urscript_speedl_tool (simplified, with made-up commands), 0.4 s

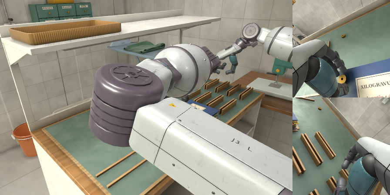R 414 393 1108, 0 100 0, -97 0 25, 14, tips 24 34 133, 26 82 135, 9 54 93. L 107 427 778, 2 100 1, 88 -1 -48, 28, tips 22 -34 153, 34 -82 154, 9 -82 154. Base. Camera 519, -1 43 90, 100 2 0

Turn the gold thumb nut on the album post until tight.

right: speedl(in_tool([0.000, 0.000, 0.000, 0.00, 0.00, 0.00]), a=5)
right: rq_move(226)
right: set_thumb([0.000, 0.000, 0.000])
right: set_index([0.000, 0.000, 0.000])
right: set_middle([0.000, 0.000, 0.000])
left: speedl(in_tool([0.001, 0.001, 0.003, 0.00, -0.01, -1.89]), a=5)
left: rq_move(194)
left: set_thumb([0.000, 0.000, 0.000])
left: set_index([0.000, 0.000, 0.000])
left: set_middle([0.000, 0.000, 0.000])
set_base([0.000, 0.000, 0.000])
